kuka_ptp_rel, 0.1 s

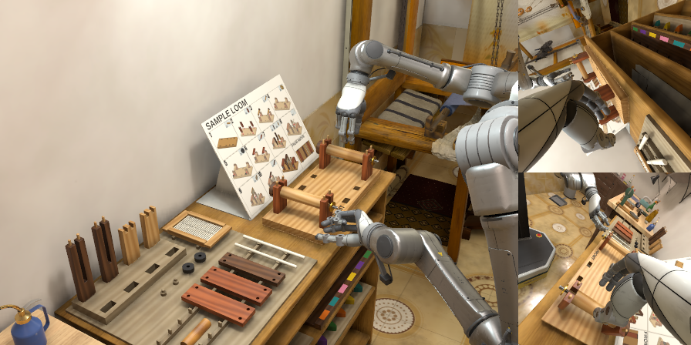R joints 62 23 -40 77 86 -93 -56, 662 -19 910, 3 -8 -100, -39 92 -9, 42, tips 14 22 134, 26 80 136, 6 79 135, -10 43 72. L joints -33 13 -20 136 -15 -29 -65, 426 291 834, 80 52 -30, -52 85 8, 36, tips 14 -25 134, 26 -77 135, 7 -77 136, -11 -44 71. Torso joints 708. Base. Camera -425 1068 1678, 71 -49 -51, -58 -82 -2

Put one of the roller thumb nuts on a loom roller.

R: GRIP(30.3)
R: SET_thumb({thumb_x 1.1, thumb_y 10.9, thumb_z -2.0})
R: SET_index({index_x -1.0, index_y -6.0, index_z -0.9})
R: SET_middle({middle_x 0.0, middle_y -5.7, middle_z -2.0})
R: SET_ring({ring_x -0.2, ring_y 0.1, ring_z -2.7})
L: PTP_REL {A1 2.73, A2 0.49, A3 2.56, A4 0.85, A5 3.19, A6 -5.83, A7 3.20}
L: GRIP(35.8)
L: SET_index({index_x 0.0, index_y 1.1, index_z 0.0})
